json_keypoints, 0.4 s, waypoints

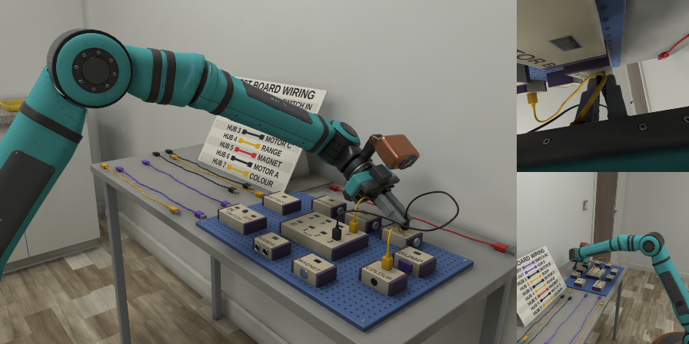R 626 -712 816, -43 -73 -54, 87 -50 -1, 11. Camera -285 -760 1199, 88 35 -31, 37 -93 0
{"arm": {"points": [677.0, -624.2, 880.0, 612.6, -703.9, 815.8, 639.2, -719.3, 815.6]}}

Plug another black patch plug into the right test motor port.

{"arm": {"points": [670.9, -632.6, 888.5, 615.2, -708.8, 813.5, 633.8, -719.3, 813.5]}}
